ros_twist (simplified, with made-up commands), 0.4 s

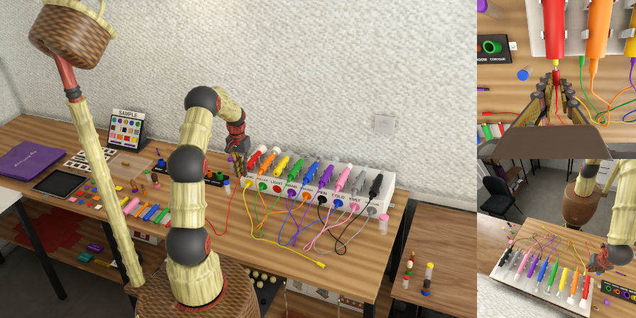R 673 185 138, 0 0 -100, 3 -100 0, 12. Base. Camera -702 -671 1319, 70 44 -57, 46 -88 -11

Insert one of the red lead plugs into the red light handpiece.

twist: {linear: {x: 0.018, y: 0.002, z: 0.000}, angular: {x: 0.00, y: 0.00, z: 0.00}}
gripper: {position: 0.000}
cmd_vel: {linear: {x: 0.000, y: 0.000}, angular: {z: 0.000}}
